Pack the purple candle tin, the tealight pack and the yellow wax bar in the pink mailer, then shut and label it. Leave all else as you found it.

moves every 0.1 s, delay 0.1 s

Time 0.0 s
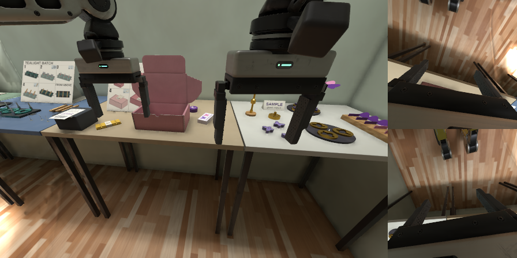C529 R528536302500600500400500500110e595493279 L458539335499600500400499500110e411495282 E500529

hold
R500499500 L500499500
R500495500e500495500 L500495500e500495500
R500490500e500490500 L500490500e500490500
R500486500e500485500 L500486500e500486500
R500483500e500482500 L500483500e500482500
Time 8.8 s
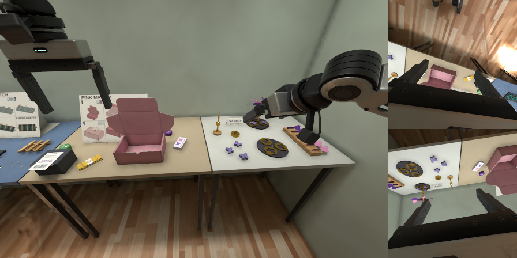C534 R549554352482571569403500475110e621534283 L433536321500600500403499475110e401493258 E485534

E421529
hold
hold
hold
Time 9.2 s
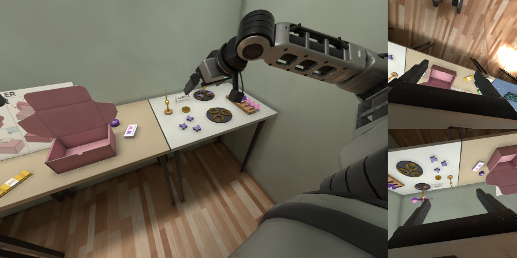C541 R508552361461571559416500445110e598532319 L408534295500600500416499445110e398491225 E467541

hold
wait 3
B501500503
B505500513
B510500528
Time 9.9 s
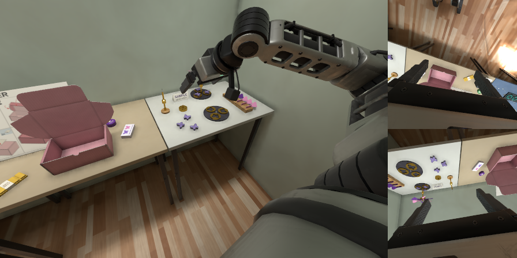C541 R506552361460570559417500444110e597532320 L407534294500600500417499444110e398491223 E466541

R498501500 L498501500 B516501543
R497501500 B521501555
B524501563
R499500501 L499500500 B525501567
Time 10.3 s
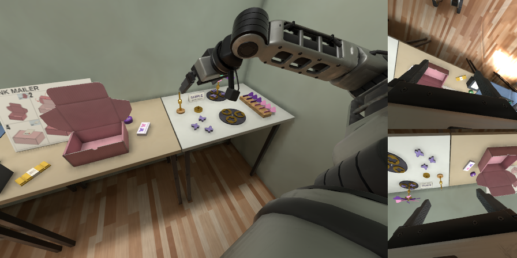C541 R506552361460570559417500444110e597532320 L407534294500600500417499444110e398491223 E466541

B524502566
B522502560
B518501550
B514500537
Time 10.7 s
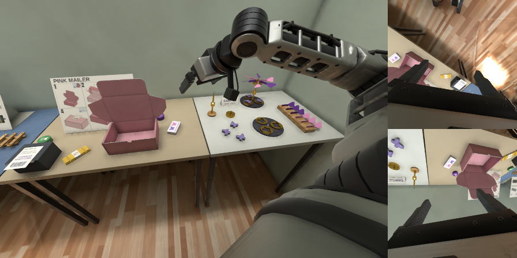C541 R506552361461571559417500444110e597532320 L407534294500600500417500444110e398491223 E466541

L502499500 B508500521
R502500499 B504500507
R502499499 L502500500 B508500501
B519500503
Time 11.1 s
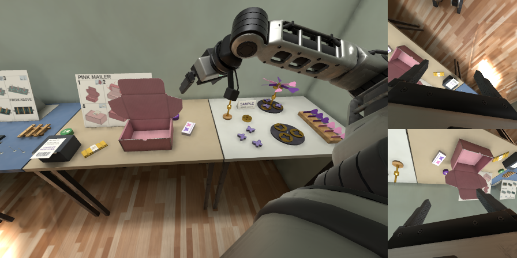C541 R506552361461571559417500444110e597532320 L407534294500600500417500444110e398491223 E466541

B531500506
L497502503 B542500508
B551501509
B557501510
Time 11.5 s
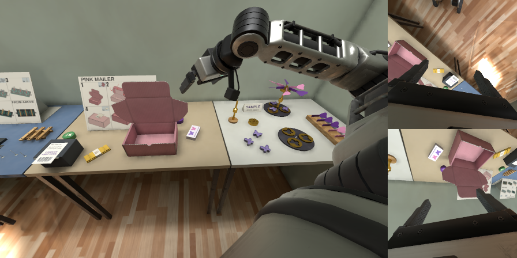C541 R506552361460570559417500444110e595532323 L407534294500600500417499444110e396491226 E466541

B561501511
B563500511
B563500511
B562501511
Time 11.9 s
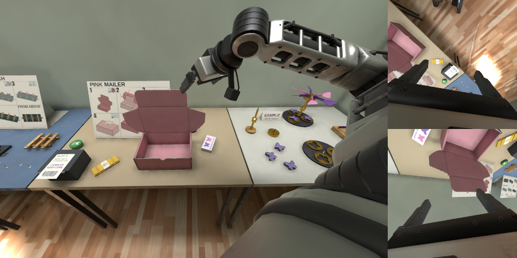C541 R506552361460571559417500444110e597532320 L407534294500600500417500444110e398491223 E466541

B558501511
R500500499 B551501510
B543500508
B534500506
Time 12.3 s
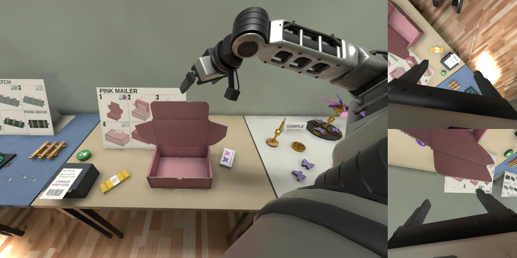C541 R506552361461571559417500444110e597532320 L408534294500600499417500444110e399491223 E466541

B524500504
B512500502
hold
hold
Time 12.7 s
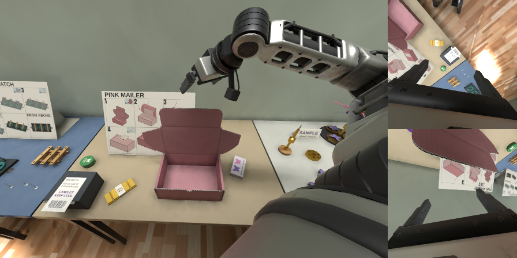C541 R506552361461571559417500444110e598532319 L408534294500600499417500444110e399491223 E466541

hold
hold
hold
hold
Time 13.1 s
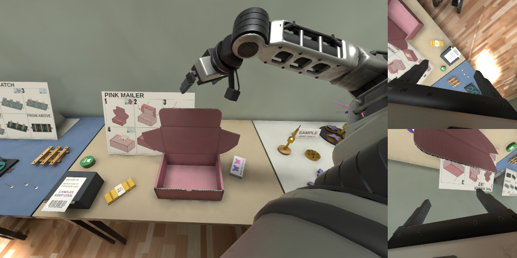C541 R506552361460571559417500444110e597532320 L408534294500600499417499444110e398491223 E466541

hold
R502506503498499499500
R505514507496498498494
R510526512492496495500
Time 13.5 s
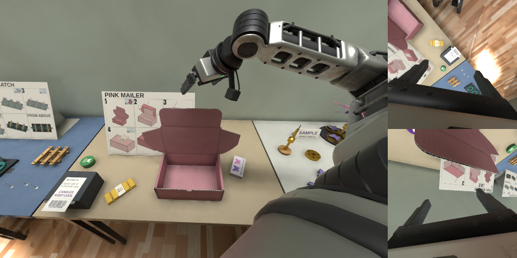C541 R507555362461573556418499443105e598532319 L407534294500600500417499444110e398491223 E466541

R513536516489493493494
R516543517487492491500
R518546515487491490495
R519548511487491489500
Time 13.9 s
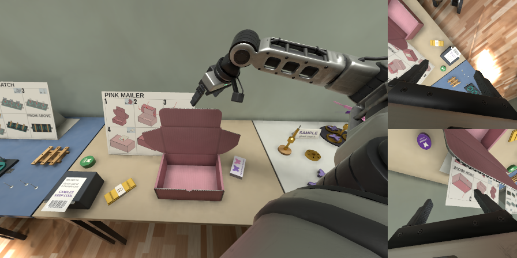C541 R513571369465585539424498435094e598534319 L407534294500600500417499444110e398491223 E466541

R520549508488491488495
R521549506489490487500
R520549505490490487497
R520550504491491487500e486506511
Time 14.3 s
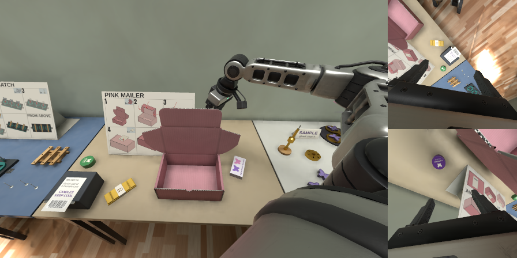C541 R523595372479597516435499424086e594538323 L407534294500600500417499444110e398491223 E466541

R519549503492491487500e483507512
R516547503493492488500e483510511
R513545502494494490500e483512510
R509540502496496493500e485510508
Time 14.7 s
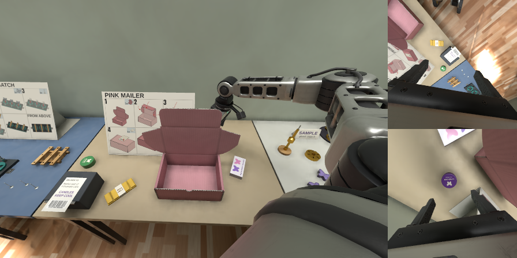C541 R530615374494600504444500417086e588541327 L407534294500600500417499444110e398491223 E466541

R506533501497497496500e486510507
R503523500
R500513500500500499500
R499506500
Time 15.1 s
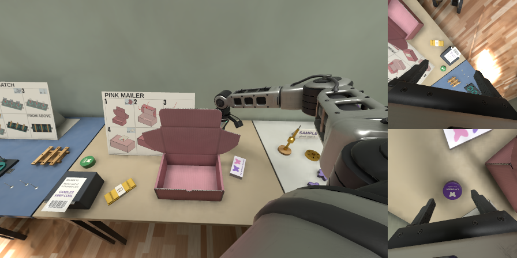C541 R532628374500600500447499415086e582545330 L408534294500600500417499444110e398491223 E466541

hold
hold
hold
R501504500
R501509500
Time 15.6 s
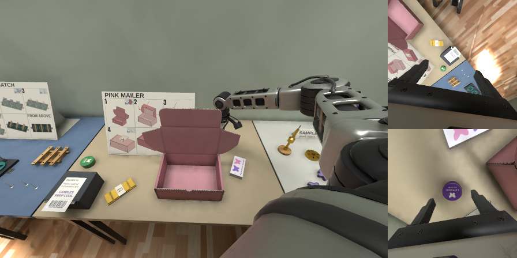C541 R532629374500600500447500415086e582546330 L407534294500600500417499444110e398491223 E466541

R500516500
R500521501
R500522500
R500520500501500501463
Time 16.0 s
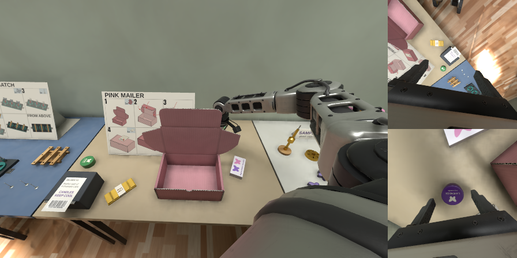C541 R532636374500600500447500415086e579550331 L407534294500600500417499444110e398491223 E466541

R500513500
R500506500500500500500
hold
hold
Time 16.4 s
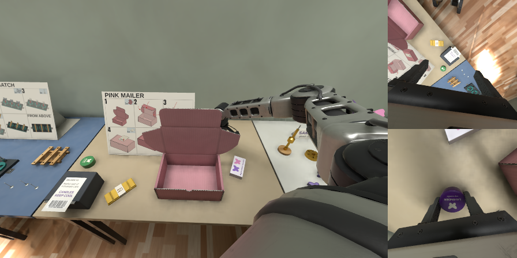C541 R532641374500600500447500415054e578551331 L407534294500600500417500444110e398491224 E466541

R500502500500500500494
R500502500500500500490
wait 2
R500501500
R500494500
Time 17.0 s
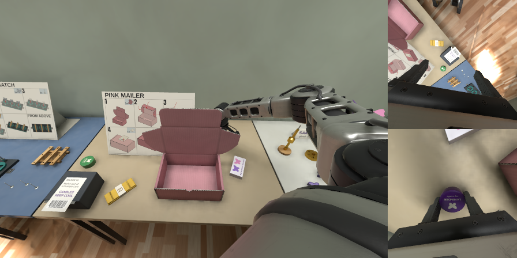C541 R532641374499600500447500415054e578551331 L407534294500600500417500444110e398491223 E466541

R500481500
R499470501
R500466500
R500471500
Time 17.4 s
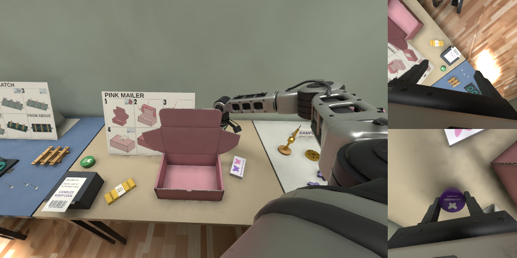C541 R532630374500600500447500415056e582547330 L407534294500600500417499444110e398491223 E466541

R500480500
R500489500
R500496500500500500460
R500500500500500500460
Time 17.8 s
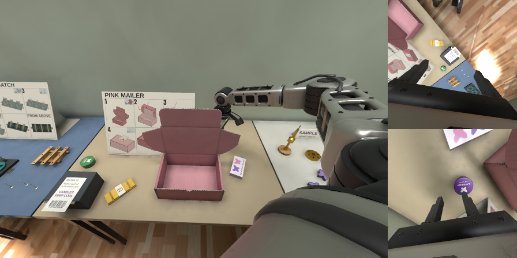C541 R532624374499600500447500415032e584545329 L407534294500600500417499444110e398491223 E466541

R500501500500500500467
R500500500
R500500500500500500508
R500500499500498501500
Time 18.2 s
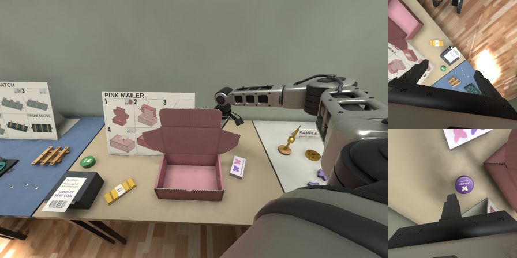C541 R532624374499600500447500415000e583545329 L407534294500600500417499444110e398491223 E466541

R499501497501495502528
R499503494502490504500
R498505491502485506527
R498506490502481508500
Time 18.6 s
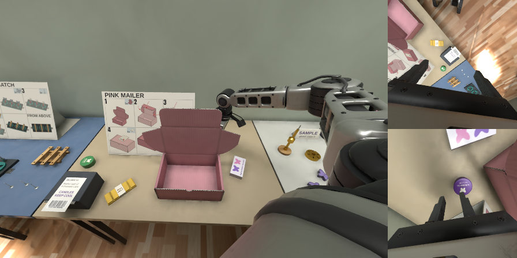C541 R532625372495600502457499410049e586545328 L407534294500600500417499444110e398491223 E466541

R498507488502479509524
R497508488503480508500
R496510490503482507500
R496515493501487506500
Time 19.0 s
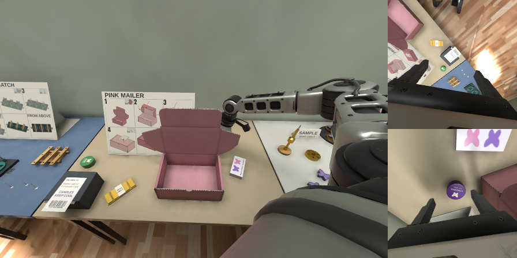C541 R530629367481598502490500400086e591546324 L407534294500600500417500444110e398491223 E466541

R495521496500493503500
R495523498
R495522499500500500469
R496517500
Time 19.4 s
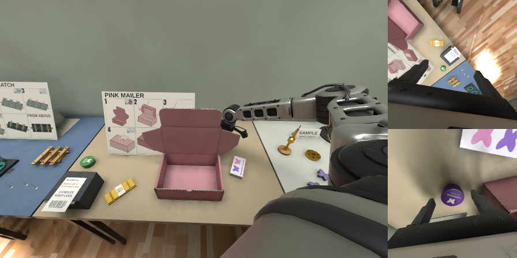C541 R528637365478598501497500400086e590548325 L407534294500600500417499444110e398491223 E466541

R498510500500500500460
R500504500500500500490
R500504500500500500490
R500504500500500500490
R500503500500500500490
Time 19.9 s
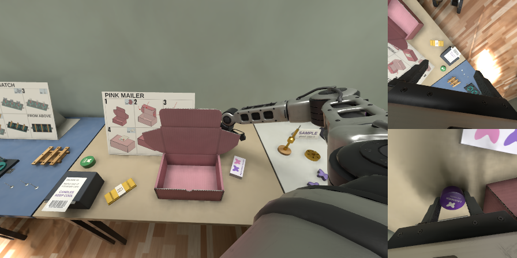C541 R527640366477597501496500400054e588550326 L407534294500600500417500444110e398491224 E466541

R500495500
R500483500
R500470501
R500465500
R500471500
